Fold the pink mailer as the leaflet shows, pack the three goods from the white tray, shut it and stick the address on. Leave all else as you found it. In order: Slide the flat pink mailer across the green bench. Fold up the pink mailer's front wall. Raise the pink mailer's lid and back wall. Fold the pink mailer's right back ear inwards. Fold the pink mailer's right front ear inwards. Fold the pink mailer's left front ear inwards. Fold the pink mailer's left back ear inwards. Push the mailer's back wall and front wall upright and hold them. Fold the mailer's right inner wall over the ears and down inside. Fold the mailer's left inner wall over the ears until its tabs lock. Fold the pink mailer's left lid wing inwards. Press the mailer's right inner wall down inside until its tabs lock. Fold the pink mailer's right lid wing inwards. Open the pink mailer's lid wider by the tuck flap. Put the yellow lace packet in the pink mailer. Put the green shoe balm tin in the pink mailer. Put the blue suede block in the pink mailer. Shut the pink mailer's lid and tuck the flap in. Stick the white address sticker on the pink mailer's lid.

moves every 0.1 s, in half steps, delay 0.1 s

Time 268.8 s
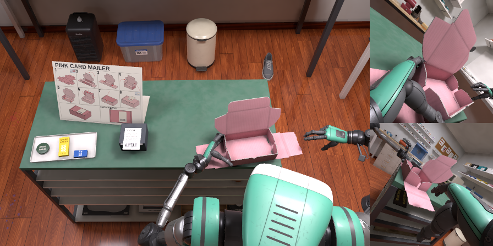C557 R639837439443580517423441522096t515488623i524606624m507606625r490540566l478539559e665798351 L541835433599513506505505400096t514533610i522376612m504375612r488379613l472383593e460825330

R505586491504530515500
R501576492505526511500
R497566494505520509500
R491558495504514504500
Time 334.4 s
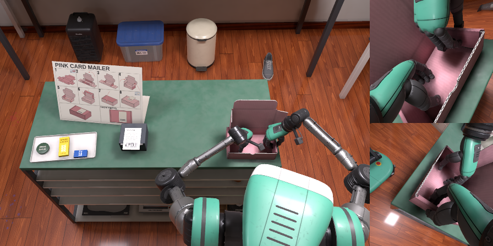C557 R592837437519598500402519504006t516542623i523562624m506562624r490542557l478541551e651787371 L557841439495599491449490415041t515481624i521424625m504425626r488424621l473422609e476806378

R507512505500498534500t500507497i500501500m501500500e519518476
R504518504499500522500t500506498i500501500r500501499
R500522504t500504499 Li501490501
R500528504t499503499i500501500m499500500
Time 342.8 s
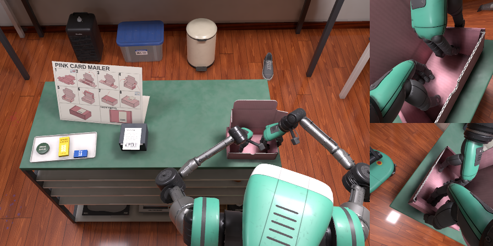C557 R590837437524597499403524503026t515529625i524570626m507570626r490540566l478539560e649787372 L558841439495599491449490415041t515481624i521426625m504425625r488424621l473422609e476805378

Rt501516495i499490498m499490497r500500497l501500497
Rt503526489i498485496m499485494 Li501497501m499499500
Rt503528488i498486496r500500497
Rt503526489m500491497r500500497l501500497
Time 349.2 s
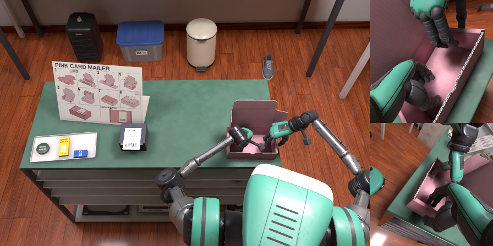C557 R591833437500600500400500503029t516525624i524568625m506568625r490541562l478539556e654790367 L558841439495600491449490415041t515481624i521426626m504424626r488424621l473422609e476805378

Rr500500502 Li501496501
Ri500501500r500500502
R502504502r500500502l501500502
Li501495500m500500499
R502504504
Rr500499501l500500501
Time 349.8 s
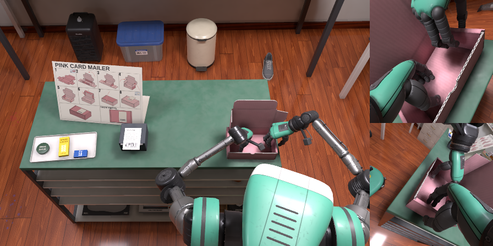C557 R591833437500600500400500503029t516525624i524569625m506569625r490541565l479539559e655790367 L558841439495600491449490415041t515481624i521426626m504424626r488424621l473422609e476805378

hold
R500502502
Li500495501
R502486502t499496500i500504500m500504500
R506454503e509476505
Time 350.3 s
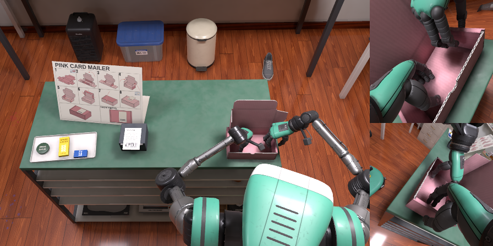C557 R591833437500600500400500503030t516525624i524569625m506569625r490540566l478539560e654790367 L558841439495599491449490415041t515481624i521425625m504425625r488424621l473422609e476805378

R512438503500506500500t500494500i500506500m500506500
R518450502498518500500t500490500i500509500m500510500
R522470502498530500500t500486500i500513500m500514500
R524480505498536500500t500487500i500512500m500513500 Li501495502
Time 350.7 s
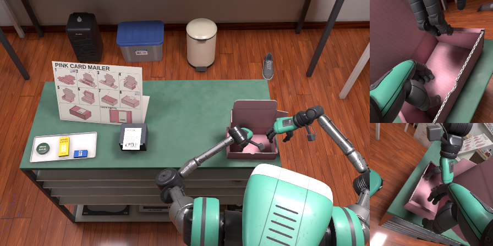C557 R594823437500600500401500511047t515516624i524578625m506578625r490540566l478539560e657786366 L558841439495599491449490415041t515481624i521425625m504425625r488424621l473422609e476806378

R524484505500540500500 Lm499500501
R524484503500540500500m500503500 Li501494502
R526484503500540500500
R528484503500540500500
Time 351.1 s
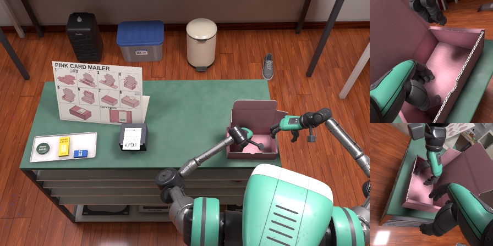C557 R598819437500600500407500538068t515506624i524587625m506588625r490540566l478539560e664784361 L558841439495599491449490415041t515481624i521426626m504425626r488424621l473422609e476805378

R528486503500540500500 Lm501500500
R528486503500540500500
R528486505498540500500
R527486507498542500500
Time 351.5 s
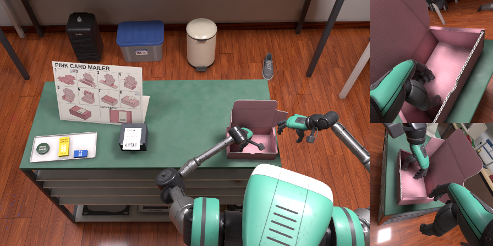C557 R604815437500600500422500562068t515505624i524588625m506588625r490540566l478539560e669782355 L558841439495599491449490415041t515481624i521426626m504425626r488424621l473422609e476805378

R525488509500540500500t500496500i500505500m500504500e516482484 Li500493501
R525490513500540500500t500490500i500511500m500510500
R524494517499536508500m500510500
R522498519496530520500
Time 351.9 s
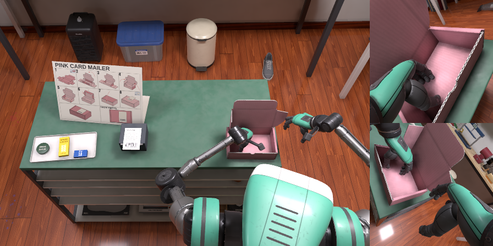C557 R609813438499600500442499582081t515499624i524595626m506594625r490540566l478539560e672779352 L558841439495599491449490415041t515481624i521425626m505425626r488424621l473422609e476805378

R522502523495524530500 Li501493501
R519504524496522534500
R519506526496522534500
R519506526496522534500 Lm499500500
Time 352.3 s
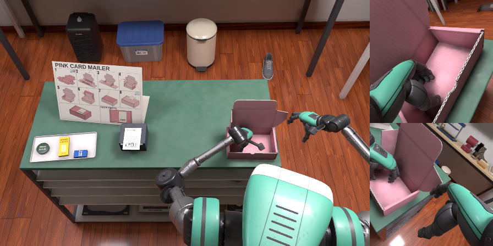C557 R613812442479598499459492591089t515495624i524598625m506599625r490540566l478539560e674780349 L558841439495599491449490415041t515481624i521425626m505425626r488424621l473422609e476805378

R519508528496520534500
R517508528498520534500
R517510528496522534500
R517510528496522534500 Li501492500
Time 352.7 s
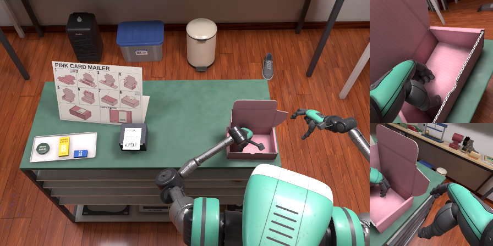C557 R615813447456590502475485596089t515495624i524598625m506599625r490540566l478539560e675783346 L558841439495599491449490415041t515481624i521425625m504425625r488424621l473422609e476805378

R517510528496522534500
R517510528496522534500
R515510528496522536500
R515510528496522536500 Lm501500500
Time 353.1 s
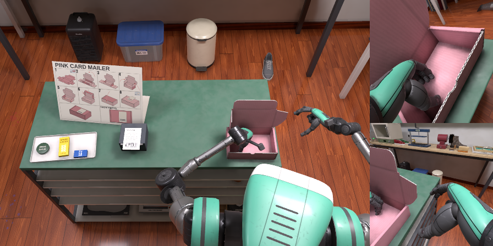C557 R618814453437577508494484599089t515495624i524598625m506599625r490540566l478539560e674786344 L557841439495599491449490415041t515481624i521425624m504425625r488424621l473422609e476806378

R515512528496522534500 Li501493502
R515512528496522534500
R515512528496522534500e494516497 Lm500500501
R515510528496522534500
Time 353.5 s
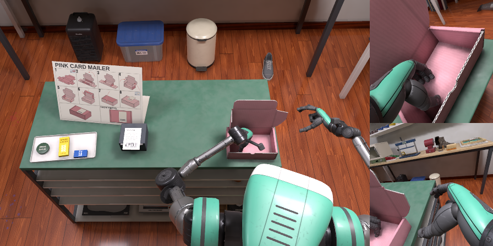C557 R621815458422560517512488598089t515495624i524598625m506599625r490540566l478539560e673791343 L557841439495599491449490415041t515481624i521425625m505425625r488424621l473422609e476805378

R515510528496522534500 Li500492502
R513512526496522534500
R512510521497518526500
R505508513498510514500
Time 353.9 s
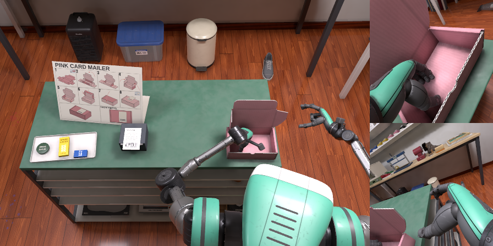C557 R623816463413541529529495596089t515495624i524598625m506599625r490540566l478539560e671795343 L558841439495599491449490415041t515481624i521425626m504425626r488424621l473422609e476805378

R501504506
hold
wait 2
Rt500499500i499501500r500500501
Rt500497500i498504500m499502500r500499514l501498505 Li501492500
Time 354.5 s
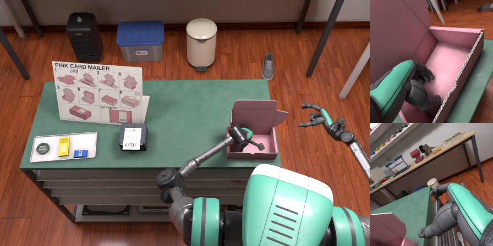C557 R624817464413538531532496595089t515495624i524598625m506599625r490540566l478539560e671796343 L558841439495600491449490415041t515481624i521425626m504425626r488424621l473422609e476805378

Rt500494499i498506499m498505500r498511539l501500525
Rt500494499i498506499m498507500r497544553l497524546 Li501491500
Rr496561541l492559539
Rr499551517l492563517
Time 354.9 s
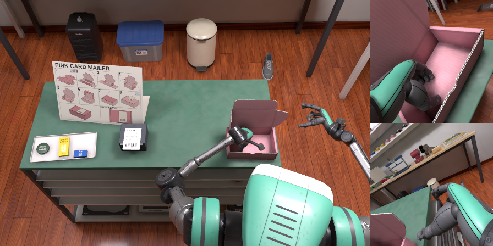C557 R624817464413538531532496595096t515490623i522604625m505603625r488550606l479539586e671796343 L558841439495599491449490415041t515481624i521425625m504425625r488424621l473422609e476805378

Rr501526502l497539499
Rm500501500r501513498l500517494 Li501492502m499500500
Rl500506497
hold
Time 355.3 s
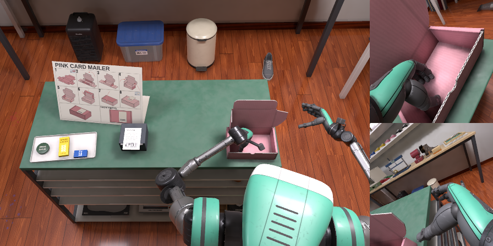C557 R624817464413538531532496595096t515488623i521606624m504606625r488602623l472601604e671796343 L558841439495599491448490415041t515481624i521425625m504425625r488424621l473422609e476805378

hold
hold
hold
Lm501500500
hold
hold
hold
hold
Li501491501
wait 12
R470506535t500508501i500493501m500496500r500497500l500498501
R441508562t500514501i500488501m500491500r500491500l500493504
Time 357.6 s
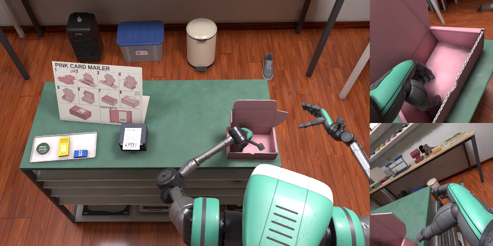C557 R624817464413538531532496595096t515488623i521606624m504606625r487607622l472604602e671796343 L557841439495599491449490415041t515481624i521425625m504425625r488424621l473422609e476805378

R419508555500500500500t500516501i500485501m500488500r500489500l500490505
R425506526t500514500i500488500m500488500r500489500l500489505
R436502493t500507500i500495500m500488500r500489500l501490503
R451500472t500505500i500495500m500490500r500489500l501495502e521470494
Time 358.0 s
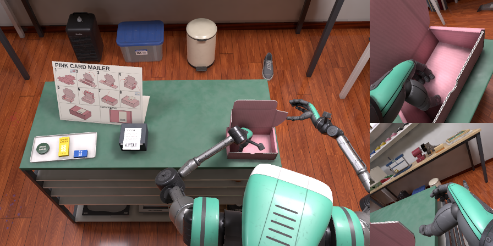C557 R610818472413538531532496595073t515504624i521590625m504594625r488595622l472594608e664797352 L557841439495599491448490415041t515481624i521425625m504425625r488424621l473422609e476805378

R472502461i500496500m500495500r500496500l500497500e532464482 Li500491501
R485502454t501503500i500499500m500501500r500497500
R496502451t501507500i500497500m499500500 Li500491502
R499500454500500500500t500499500i500499500m500498500
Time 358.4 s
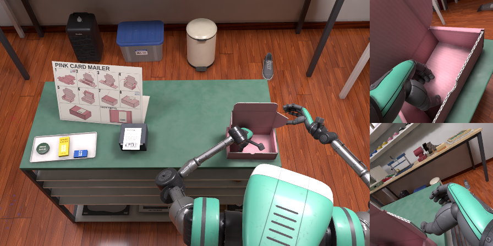C557 R603817465413538531532495595061t515511624i521585625m504586625r488587622l472587609e669791350 L557841439495599491449490415041t515481624i521425625m504425625r488424621l473422609e476805378

R499502472t500496500r500499500
R497502490t500493500
Rt500492500
Rt500492500
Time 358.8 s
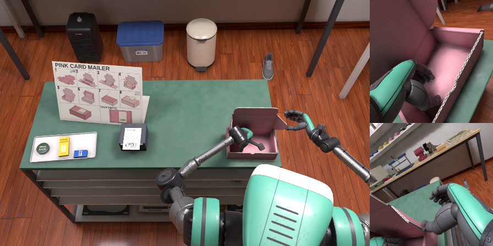C557 R603817458413538532532495595056t515513624i521584625m504584625r488585622l472587609e673789345 L558841439495599491448490415041t515481624i521425626m504425625r488424621l473422609e476805378

hold
Rt500493500 Li501490500
hold
hold
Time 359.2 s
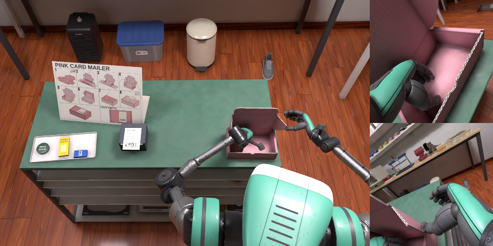C557 R603817458413538531532495595060t514510624i521584625m504584625r488585622l472587609e673789345 L558841439495599491448490415041t515481624i521425626m504425625r488424621l473422609e476805378

Rt501495500
R498504504
R493510505498498500500
R488514503496494500500t501496500 Lm499500500
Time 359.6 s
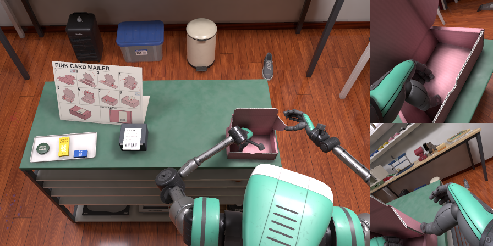C557 R603817458413538531532495595062t515508624i521584625m504584625r488585622l472587609e673789345 L558841439495599491449490415041t515481624i521425625m504425625r488424621l473422609e476805378

R480512498496490502500
R474510495494486501500t500497500e489514507
R470508499494484501500t500498500e485518512 Li501491502
R468504502492480501500t499499500r500497500l500497500e482520516 Lm500500501
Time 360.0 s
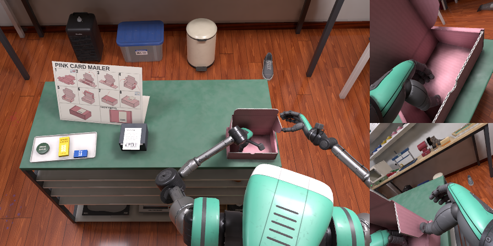C557 R599819457411538523525498597062t516508624i521584625m504584625r488585622l472587609e672791346 L557841439495599491449490415041t515481624i521425625m504425625r488424621l473422609e476805378

R466502502490478503500t500508500i500496500m500498500
R467498504492480503500t501516499i500491500m500495500r500495500l500495500
R475496505494484501500t502526496i500485499m500492499
R481496504494488499500t502524495i500486498m500491498r500495500l500496500 Lm501500499
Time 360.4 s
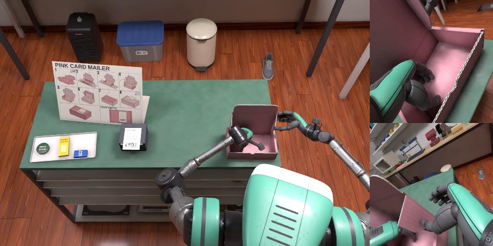C557 R592818456408537508510504599047t515518624i521578625m504581625r488581622l472583609e668794350 L558841439495599491449490415041t515481624i521425626m504425626r488424621l473422609e476806378

R483496506496490500500t501521494i500486497m500489498l500497500
R483496506496492502500t500507499i500493499m500492500r500491500l500491500
R481494506t499483504i500505502m500500502r500496500l500496500
R483492506t500486505m500500502r500496500l500495500
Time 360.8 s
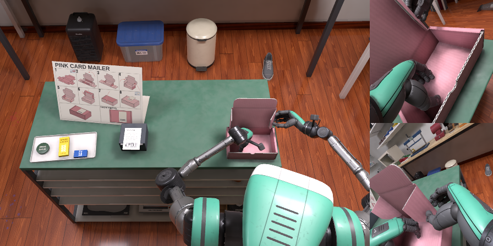C557 R590817456407537501504507600017t514537620i521566624m504570624r488574622l472576609e665795353 L558841439495599491449490415041t515481624i521425626m504425625r488424621l473422609e476806378

R483494504t501494502i500502501m500501501r500494500l500494500
R487496507t502506499i500496499
R487496507t502508498m500499499r500494500l500495500
R489496509t502506499i500497499
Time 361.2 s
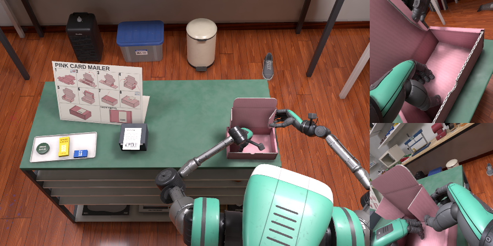C557 R587815457407537500503507600028t514528623i521569625m504571625r488568622l472569609e664795355 L557841439495599491449490415041t515481624i521425626m505425625r488424621l473422609e476806378

R487496509i500498500
R489498509t502503500m500499500
R491498507i500498500
R493500505t502503500r500499500l501499500 Li501490500
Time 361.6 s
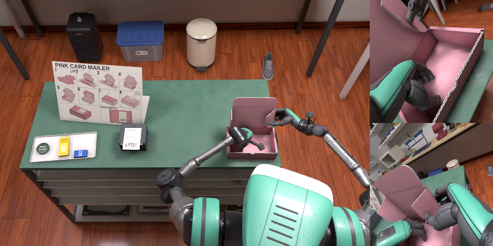C557 R584814458407537501503507600024t514530623i521567625m504570625r488566622l472568609e663794356 L557841439495599491449490415041t515481624i521425626m505425625r488424621l473422609e476806378

R493500505i500498500m500499500
Rr500499500l500498500
Rt501503500i500498500m500498500r500499500
R498502504t501504499i500497499r500498500
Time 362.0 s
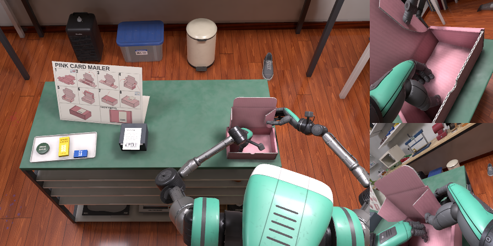C557 R584814458407537501504507600021t514532623i521566625m504569625r488565622l472566609e663794357 L557841439495599491449490415041t515481624i521424624m505425625r488424621l473422609e476806378

Rt502506499i500496499m500498500l500499500 Li501491502
Rt502507498i500495499m500498500l501498500
R500502502t502507498
R502502502t502508498i500495499m500498500r500499500
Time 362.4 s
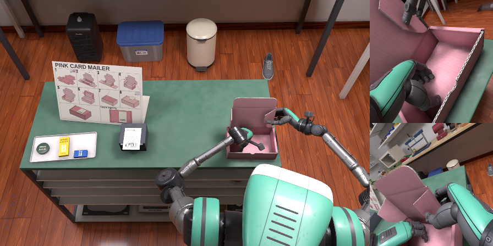C557 R583814458407537501504507600016t514534623i521564625m504566625r488563622l472565609e663794357 L557841439495599491449490415041t515481624i521425625m505425625r488424621l473422609e476806378

R504502500t501508498i500495499m500497500r500498500l500499500
R506504501i500494499
R506504501t501507497i500493498m500498499r500498499l500499500 Li501491502
R506504501t501508497m500498499r500496498
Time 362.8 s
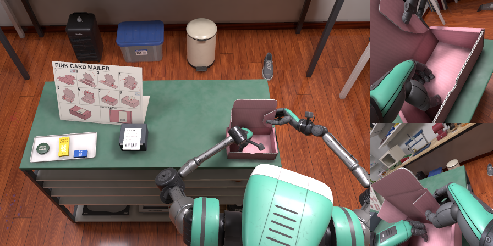C557 R584814457407537501504507600010t515538622i521562625m504563625r488562622l473563609e663794356 L557841439495599491449490415041t515481624i521425625m505425625r488424621l473422609e476806378

R510502501t500504499i500497499m500499500r500498499
R514502504t500498501i500501501m500501501r500501501 Li500491501
R516502504t500497501i500503501m500503501r500502501l500502500
R514502504t500497500i500503500m500503500r500503500l500503500
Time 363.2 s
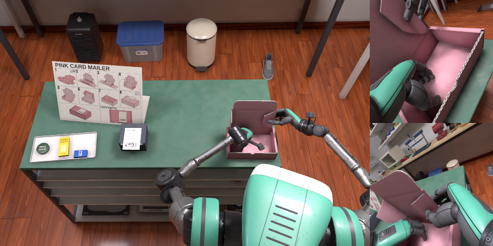C557 R585814457407537501503507600011t515538622i521563625m504563625r488563622l473563609e664794356 L557841439495600491449490415041t515481624i521425626m505425625r488424621l473422609e476806378

R512502503t500501500i500500499m500501500r500500499l500501500
R511502505t500501500i500500499r500500499l500501500
R524500505500502500500t500497500i500504500m500504500r500505500l500505500
R548494505502508498500t499486500i499512500m500510500r500512500l500511500
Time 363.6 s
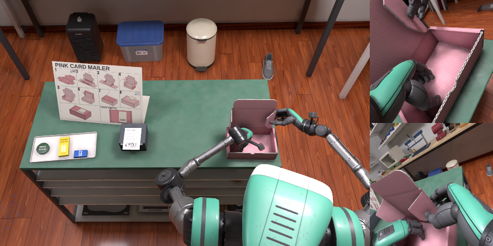C557 R587814457407537501504507600017t515534623i522565625m504565625r488564622l473565609e664794355 L557841439495600491448490415041t515481624i521425626m505425625r488424621l473422609e476806378

R568492502504512498500t500490500i499506500m500505500r500507500l500507500
R577490497506514499500t500487501i500508501m500508501r500508500l500509500e533484459
R582490491506514499500t500492501r500505500l500507500e535482454 Li501491500
R588488488506516499500m500505500e536480450
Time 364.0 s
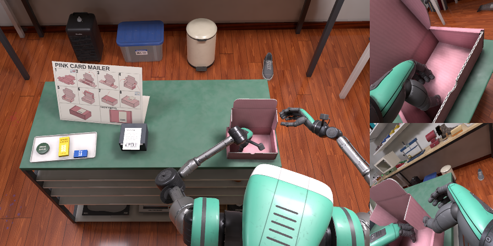C557 R601811456408538510512503599039t515521624i521575625m504574625r487575622l472576609e669792349 L557841439495599491449490415041t515481624i521425626m505425625r488424621l473422609e476805378

R572492490504514500500
R537496496t500498500 Li501491501
hold
hold
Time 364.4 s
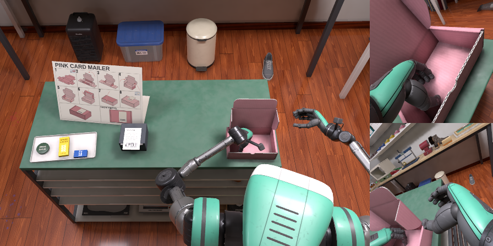C557 R613810454409538518520501598046t515517624i521577626m504578625r487578622l472580609e675789341 L557841439495599491449490415041t515481624i521424625m505425625r488424621l473422609e476805378

R500502504
R502496502t500503500i500496500m500497500r500497500l500497500 Li501492502
R510462497t500505500i500495500m500495500r500495500l500495500
R515426494500500498500t500501500i500499500m500499500
